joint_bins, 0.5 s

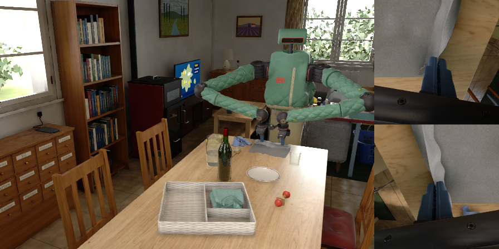R joints 75 40 -101 119 88 -80 -7, 537 -78 47, -31 2 -95, 95 -6 -31, 2. L joints 79 37 -105 118 89 -79 -13, 545 65 46, -30 2 -95, -95 6 31, 2. Torso joints 702. Base. Camera 2655 320 811, -87 -40 -30, -42 91 0

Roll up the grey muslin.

128 128 128 128 128 128 128 4 128 128 128 127 129 128 127 4 128 128 128 128
